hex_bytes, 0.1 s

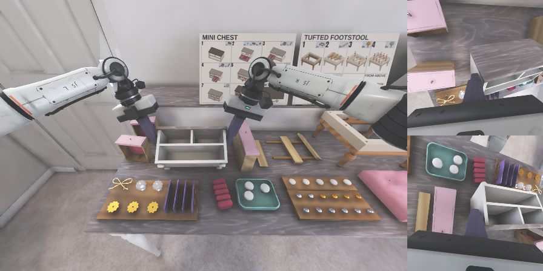R 94 366 376, -29 95 -14, -96 -29 1, 0. L -180 365 370, 28 95 -13, 96 -28 5, 0. Base. Head 0 42. Camera 490, 0 67 74, 100 0 0

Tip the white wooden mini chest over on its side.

7BF7FD813800800800FF28477FB815800800800FFF800800800800800
